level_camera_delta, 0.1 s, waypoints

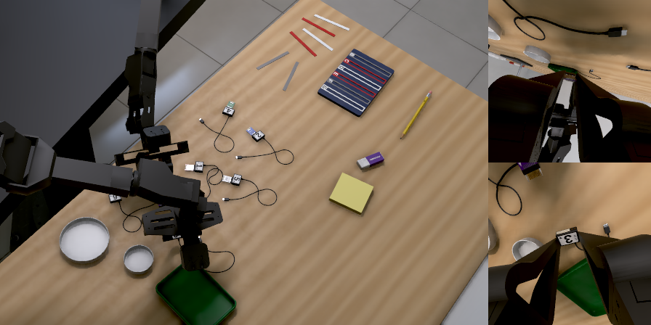R -47 1241 617, -14 99 8, 95 11 28, 24. L -84 1227 702, 23 55 -80, 94 9 33, 14. Camera 1279, 6 84 54, 100 -7 0

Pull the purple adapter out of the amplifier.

R499502500496484494490 L492506516501487496490
